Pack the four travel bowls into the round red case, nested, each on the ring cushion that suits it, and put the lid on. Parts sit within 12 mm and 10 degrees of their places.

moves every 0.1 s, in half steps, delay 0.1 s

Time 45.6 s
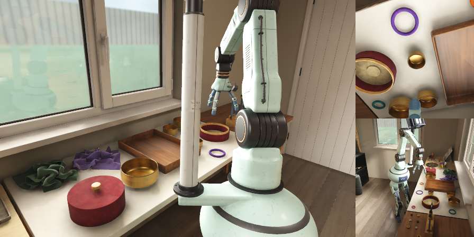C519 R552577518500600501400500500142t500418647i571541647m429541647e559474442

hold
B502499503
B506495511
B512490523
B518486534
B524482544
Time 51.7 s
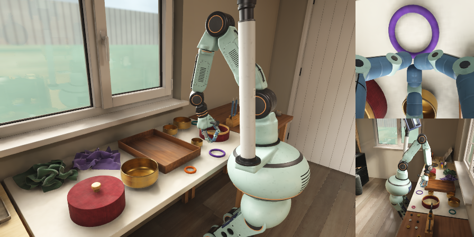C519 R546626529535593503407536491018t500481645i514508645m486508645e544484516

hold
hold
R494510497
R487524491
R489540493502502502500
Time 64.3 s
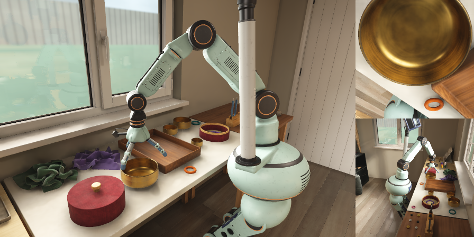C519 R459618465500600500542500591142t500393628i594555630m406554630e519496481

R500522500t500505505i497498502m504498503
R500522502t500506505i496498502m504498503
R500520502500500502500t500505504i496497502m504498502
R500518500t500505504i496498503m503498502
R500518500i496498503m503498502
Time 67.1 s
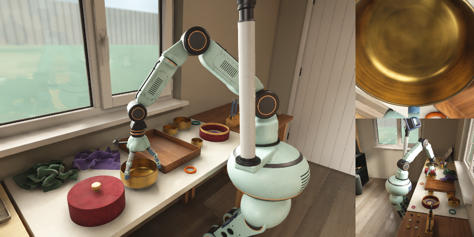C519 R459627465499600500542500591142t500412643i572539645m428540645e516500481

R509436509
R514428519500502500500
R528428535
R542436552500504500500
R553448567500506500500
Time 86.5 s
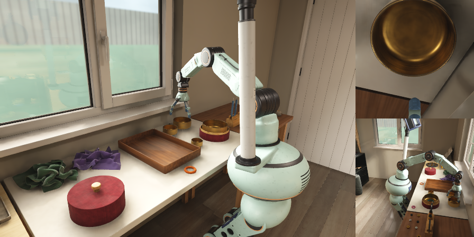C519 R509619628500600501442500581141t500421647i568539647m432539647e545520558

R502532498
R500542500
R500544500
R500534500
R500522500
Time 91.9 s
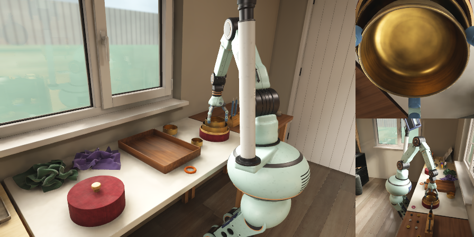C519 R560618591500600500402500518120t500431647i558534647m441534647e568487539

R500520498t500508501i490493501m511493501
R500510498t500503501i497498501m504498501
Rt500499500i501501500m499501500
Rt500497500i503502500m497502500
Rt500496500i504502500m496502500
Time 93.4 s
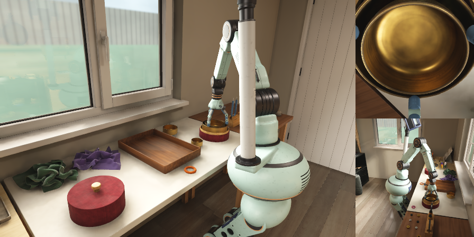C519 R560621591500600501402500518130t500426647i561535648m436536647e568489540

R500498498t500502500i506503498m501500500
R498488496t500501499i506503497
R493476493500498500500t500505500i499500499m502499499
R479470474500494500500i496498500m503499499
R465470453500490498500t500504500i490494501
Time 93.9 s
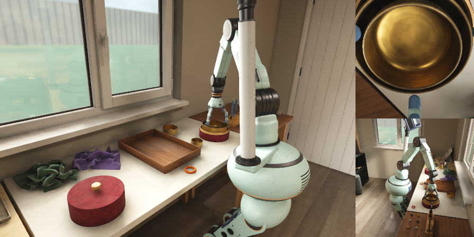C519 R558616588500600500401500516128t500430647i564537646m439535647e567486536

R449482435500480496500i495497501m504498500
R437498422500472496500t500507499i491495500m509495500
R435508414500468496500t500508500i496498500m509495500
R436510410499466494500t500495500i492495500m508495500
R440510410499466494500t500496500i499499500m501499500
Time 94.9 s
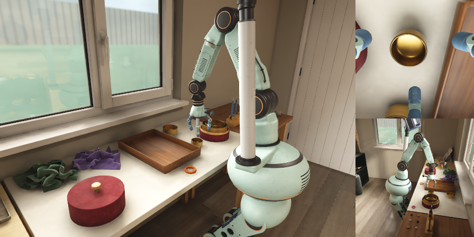C519 R529618544509599505408510463091t500442647i546526647m456525647e554479516

R459514400502466496500t500507500i490494500m510495500
R463514397501464494500t500507500i490494500m508495500
R467512397502466496500t500511500i490494500
R469512395502466496500t500512500i491495500m508495500
R473512394502466496500t500512500i495497500
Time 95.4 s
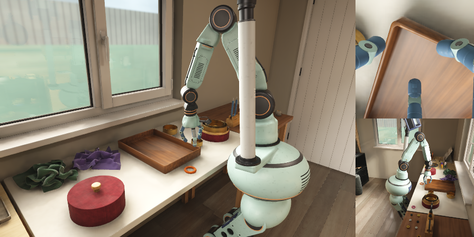C519 R519622516511599512425516436060t500457647i530517647m468518647e545480505

R477514394502466496500t500513500i495497500m509495500
R478516392502468498500t500513500i495497500m505497500
R481518393502472498500t500506500i495497500m505497500
R484526407502480498500t500506500i495497500m504498500
R488534429500488498500t500507497i491495496m510495496
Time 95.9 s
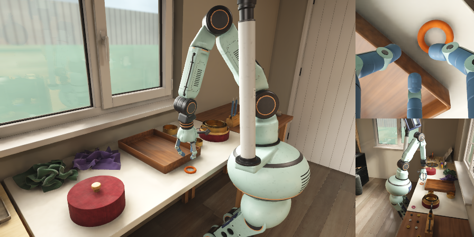C519 R513627486510598519449521417035t500474647i522513647m478512647e534484486

R491536455t500502499i498499499m502499499
R496530478t500501500
R499518492m497502502
R500506500i501501501
hold
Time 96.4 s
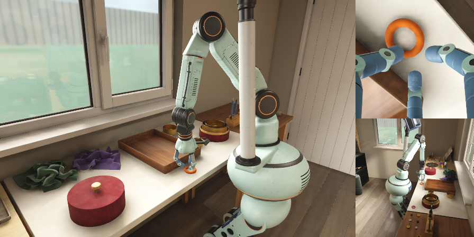C519 R512633479510598518450521416029t500477646i520511646m481511646e527489481

hold
R500512500
R502526500
R502536500
R500538500
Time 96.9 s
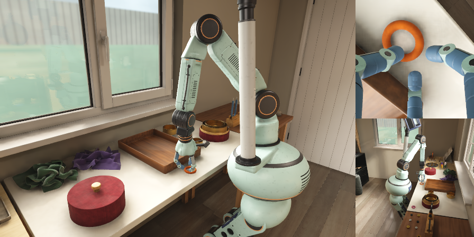C519 R512637479510598518450521416030t500477647i520512646m480512647e525491481

R500532500
R500522500
R500510500
Rt500505500i497499501m503499501
hold
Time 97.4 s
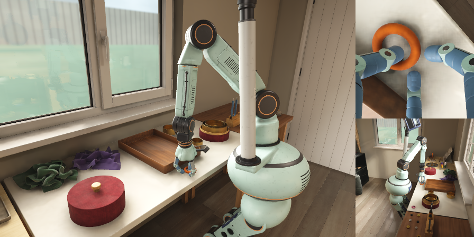C519 R512642479509598518450520416028t500478647i520510646m481510646e520496480

Rt500505500
R502508502t500505500i497500501m504499501
Rt500505500i497500501
Rt500505500i497500501m503500501
Rt500505500i497500501m503500501
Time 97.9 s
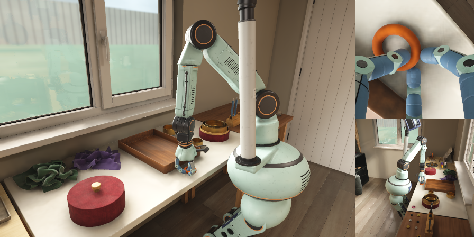C519 R512642479509598518450520416015t500486647i515507646m486507646e520496480

Rt500499500i497499501m499502501
Rt500502498i498500499m502500499
Rt500505497i496499498m505498498
Ri497499498
Ri497499499
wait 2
R500496502m503498499
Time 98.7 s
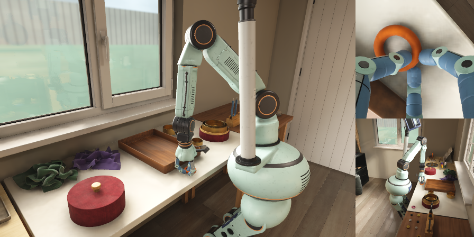C519 R512642479509598518450520416012t500487646i513507645m487507645e519496480

R500486502
R500472502
R500458502
R503446508498504502500
R504434518498506502500
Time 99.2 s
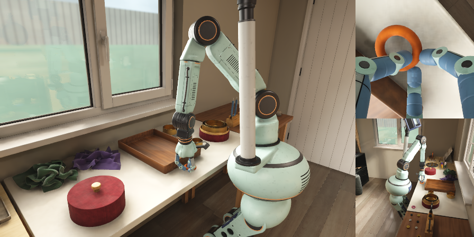C519 R512635480509598518450520416012t500488646i513507645m487507646e527489482

R504428534496510502500
R507428551494514503500
R509436569494516503500
R513448585494516505500
R516464597494518505500
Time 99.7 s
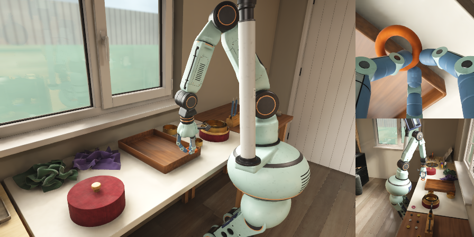C519 R514618490508599513441515421012t500488646i513507645m487507646e544478491

R517476601494518505500
R519486603494518505500
R523490604494518505500
R525492604497518506500
R529494603497518506500
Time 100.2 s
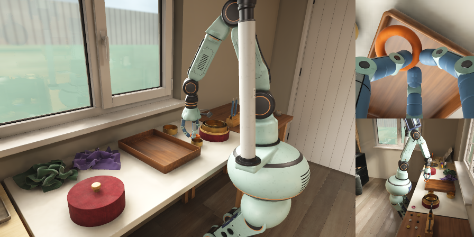C519 R519611520504600504427506432012t500488646i513507645m487507646e558474503

R535494601496518504500
R537494601496518504500
R541494598497518506500
R546494596497518506500t500503499i497497498
R550494595499518506500
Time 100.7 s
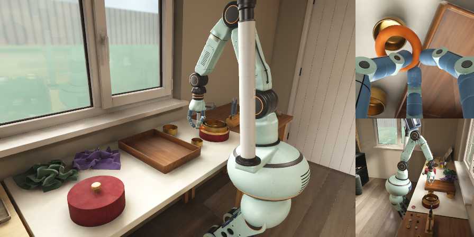C519 R529609547498600499416498446012t500488646i513507645m487507646e562475512

R552494593499518506500
R554494591497518506500
R558494588497518506500
R559494586499516506500
R559496584498512504500
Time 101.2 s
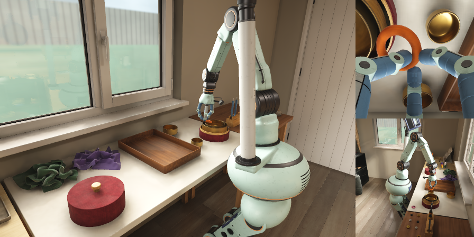C519 R544607572491599496409490460012t500487646i513506645m487507646e567479523

R554498575500508502500
R547502563500506502500
R533510543i498498499m503496498
R519514524
R507510511
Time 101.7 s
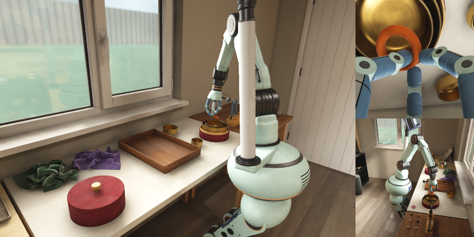C519 R555607588488599496407487466012t500487646i513506645m487507646e570482532

hold
R500500500
hold
R500502500
R502510496
R503522494
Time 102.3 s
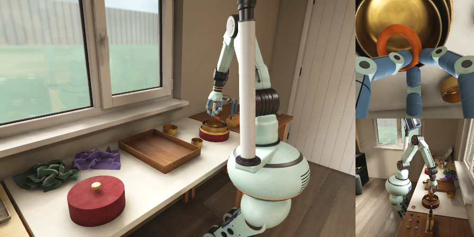C519 R556609589488599496407488466012t500487647i513506645m487506645e570483534

R502536496
R500548498
R500550500
R500544500
R500536500
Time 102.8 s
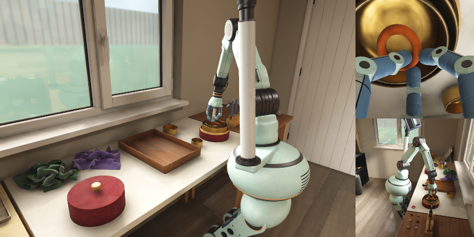C519 R556620589488599496407487466012t500487647i513506645m487506645e569489541

R500530500
R500522500
R500516500t500503499m503498499
Rt500501500i499500500m501499500
Rt500499500i501501500m499501500
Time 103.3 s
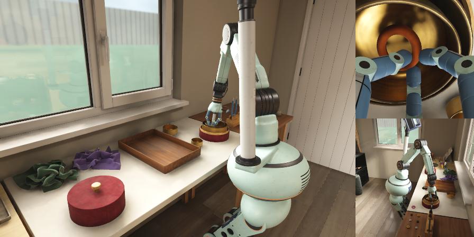C519 R556626589488599496407487466012t500487647i513506645m487506646e568492545

R500500500t500497500i502501500m498501500
Ri502501500
hold
Rt500497500i500500501
Ri500501501m500501501
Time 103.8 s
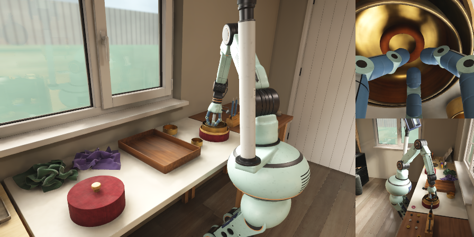C519 R556626589488599496407487466017t500484647i515508645m485507646e568492545

Ri500501501m500502501
hold
Rm500501500
R500498500
R500486500i501500500
R500470500t500498500i503502500m497501500
R498450500
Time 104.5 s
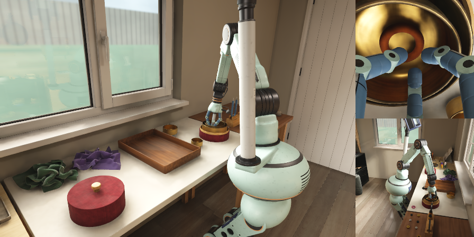C519 R556624589488599496407488466020t500482647i515509646m485509646e569490543

R490438501500502498500t500495500i505503500m495503500
R464446504502506498500t500491500i508505500m492505500
R436466507502508498500t500495500i504503500m496503500
R413488513500512496500t500486500i513507500m487508500
R399504515499516494500t500495500i504502500m495503500
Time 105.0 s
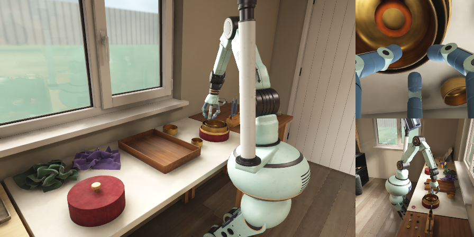C519 R549612589489599498405489469036t500474647i522513646m478513646e567485535

R391514516501518494500t500485500i513507500m487508500
R391516514502518496500t500496500i504502500m496502500
R391516514502518496500t500486499i513508500m487507500
R391516516501518494500t500496499i504503500m496502500
R389516516501520494500t500486500i513508500m487507500
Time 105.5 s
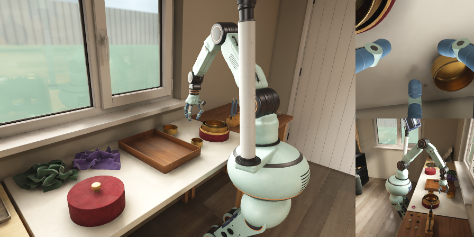C519 R517615594496600500401496486068t500457647i536521647m464521647e549496539

R393518515502518496500t500481500i517510500m483510500
R405518512502514498500
R421520510502510498500
R445520508
R468520505500502500500
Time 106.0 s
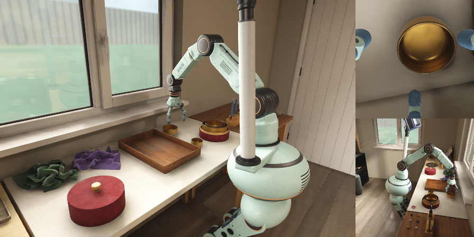C519 R492620597500600501400500500108t500437647i554531647m446531647e536509543

R486512503
R496506500500500502500
R500500500
hold
hold
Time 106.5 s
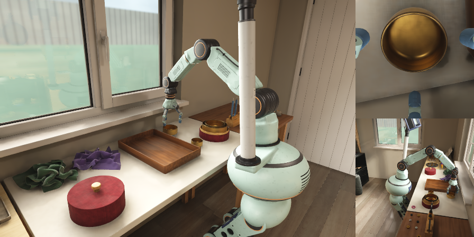C519 R489623597500600501400500500110t500437647i554532647m446531647e535510543

hold
R500512500
R502524498
R500536500
R500540500
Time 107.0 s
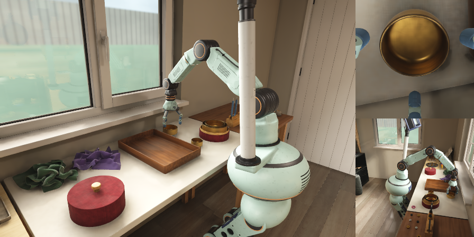C519 R489626597500600501400500500110t500437647i554532647m446531647e534512544

R500534500
R500522500
R500512500
hold
hold
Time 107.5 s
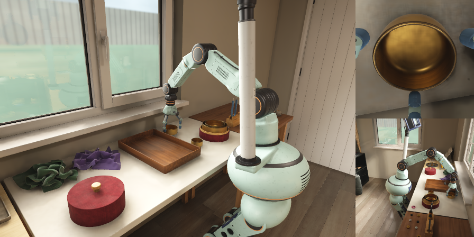C519 R489633597500600501400500500110t500437647i554532647m446531647e533516546

Rt500508500i496498500m504498500
hold
Ri496498500m504498500
Rt500501500i496497500m504498500
Ri496497500m504498500
Ri496497500m504498500
Rt500502500i496498500m504497500
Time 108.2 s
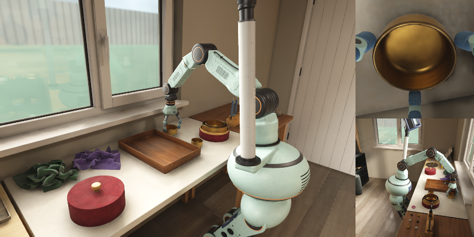C519 R489633597500600501400500500095t500444647i548528647m452528647e533516546

Rt500503500i500501500m504497500
Rt500504500i501500500m499500500
Rt500501500i497498500m502499500
Rt500504500i491495500m508496500
Rt500508500i486492499m514492499
Rt500510500i486492499m515491499
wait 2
R500490500
R500480500
R502466500
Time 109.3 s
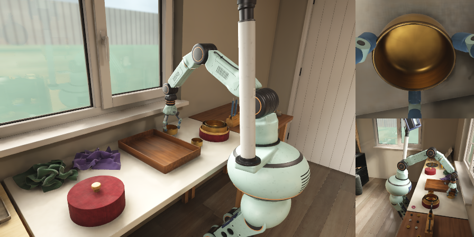C519 R489631597500600501400500500091t500446647i546526647m454526647e533515545

R508454499
R518442498
R530434497
R552434494
R574442492
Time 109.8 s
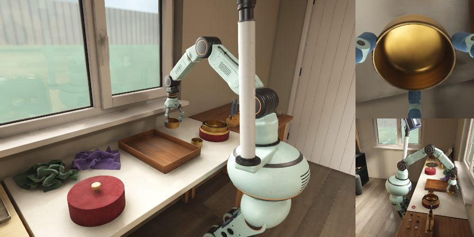C519 R493619597500600501400500500091t500446647i546526647m454526647e538506542

R589454488
R599468487
R605476489
R607482489
R607484489m513491498
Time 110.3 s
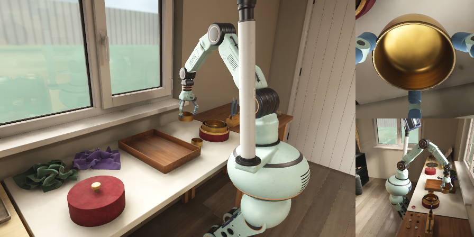C519 R520608594499600501400499500091t500446647i546526647m454526647e555489535

R607484489
R607484489
R605486489
R593490488
R582496491
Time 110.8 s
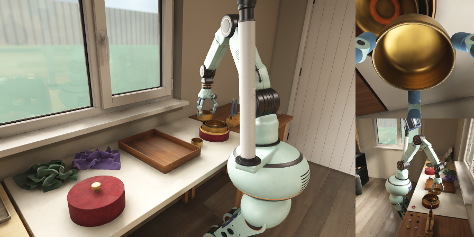C519 R546604591499600501400499500091t500446647i546526647m454526647e565483531

R558504494
R534510496
R514506499
hold
R500500500
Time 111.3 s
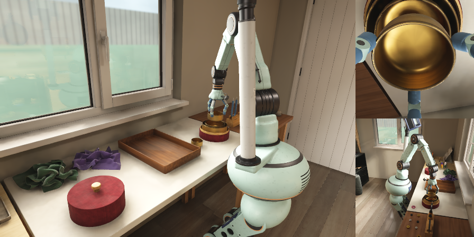C519 R560605590500600501400500500091t500446647i546526647m454526647e570481530

hold
R500502500
R500510500
R500522502
R500536502
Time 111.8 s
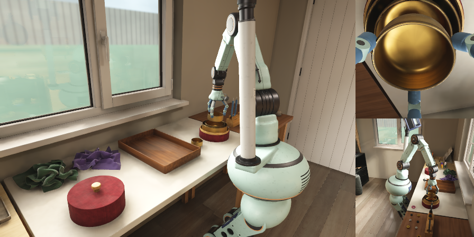C519 R560608590500600500400500500091t500446647i546526647m454526647e569483532

R500542502
R500540500
R500534498
R500524498
R500518500t500507499i490495499m509494499
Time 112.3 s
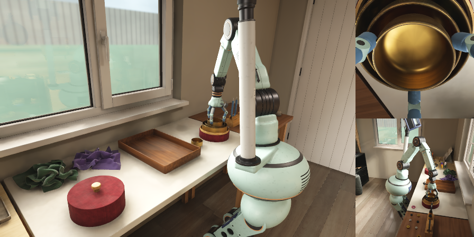C519 R560618590500600500400500500091t500446647i546526647m454526647e568487538

Rt500502500i497498500m503498500
R500502500t500499500i501501500m499501500
Rt500497500i503502500m498502500
Rt500495500i504502500m496502500
Rt500496500i504502500
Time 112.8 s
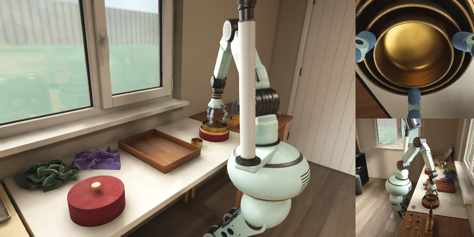C519 R560619590500600501400500500095t500443647i548527647m452527647e568488539

Rt500498500i504502500m496502500
Ri505502500
Ri505503500
Ri506503500
hold
Ri506503499m497502500
Ri507503499
Rm496502500
Ri507504499
Ri508504499
R498498498t500501500i506503499m501499499
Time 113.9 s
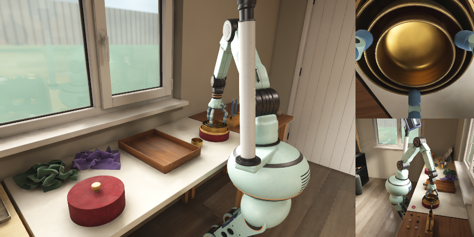C519 R560619591500600501400500500102t500440647i550529647m447530647e568488539

R500490500m502498500
R504480500500502500500t500505500i498499500m504498500
R516472498500506498500i495498500m505498500
R530470495499510494500t500509500i488494501m509496500
R546476493499516492500i489494501m504498500
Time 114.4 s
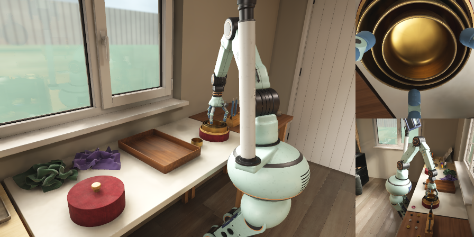C519 R562615590501600501400501503098t500445647i552530646m451528647e569485535

R555486490499522490500t500506500i489494500m509495500
R561494489499524488500t500504500i491495500m504498500
R561500489499522488500t500504500i492495500m510494500
R561504489497522488500i499499500m502499500
R561506489497524488500t500508499i490494498m511494498
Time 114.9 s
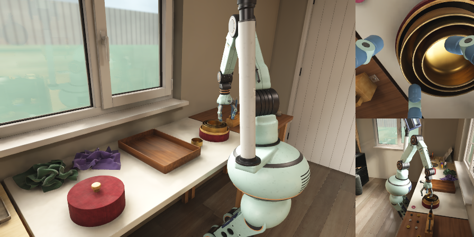C519 R578612587510599499403510523074t500454647i538522647m461522647e574483534

R563506489497524488500t500506500i495497500m505497500
R561504489495522490500t500512500i490494500m510494500
R561506489495524490500t500512500i491495501m509495501
R559508490495522488500t500512500i490494500m510494500
R553510492497516490500t500508499i494497499m506497499
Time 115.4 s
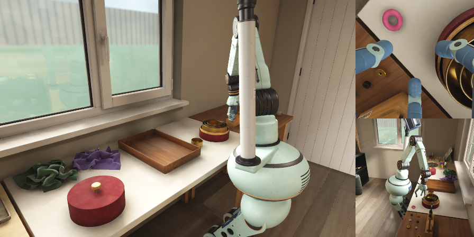C519 R594614585517598492411519541051t500466647i529516647m471517647e578484537

R544512493497510494500t500509497i488493495m512493495
R530514495t500505500i496498500m504498500
R516514498500502498500
R506508499t500501502i501500503m500500503
Rt500506498i492495497m508495497
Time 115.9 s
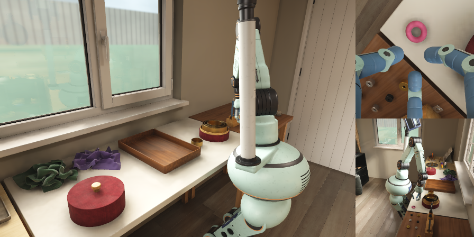C519 R604617583521597488416524549029t500477646i519511646m480511646e582487541

Rt500517492i478487488m522487488
Rt500500501i501501500m499500500
R500504500t500495503
R500516500
R500532500
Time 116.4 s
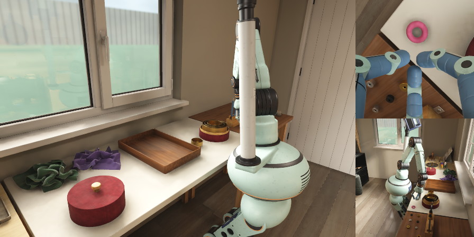C519 R604617583521597489416524549016t500482645i513507644m487507644e582487541

R498552500i502501501
R498566500
R500568500
R500562500
R500554500
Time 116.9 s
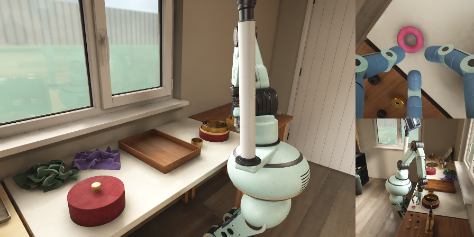C519 R604633583521597488416525549027t500479647i519511647m481510646e582497553

R500542500
R500530500
R500520500
R500512498
Rt500506500i497499501m503500501
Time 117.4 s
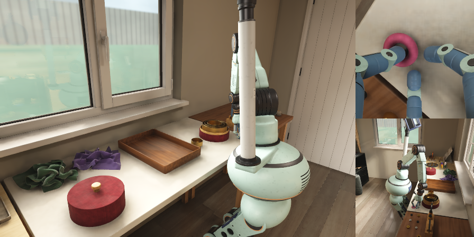C519 R604641584521597489416524549026t500479647i518509646m481509646e582502557

Ri497500501
hold
Rt500506500i497500501m503500501
Rt500501500i497500501m503500501
hold
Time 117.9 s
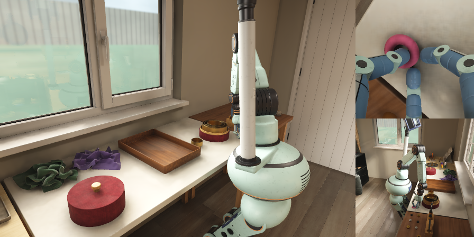C519 R604642583521597489416524549015t500486647i514507645m485507645e582502557

Rt500501499i501502501m499503501
Rt500506498i498501500m502501500
Rt500507497i497500499m503500499
Rt500506498
Rt500504498i497499499m503499499
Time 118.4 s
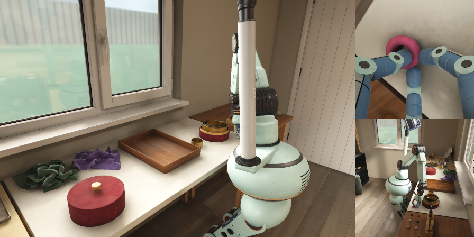C519 R604642583521597489416524549011t500488646i513506645m487506645e582502557

hold
hold
R502496500
R502484500
R498468500502500502500i498498499
R494454499503498506500
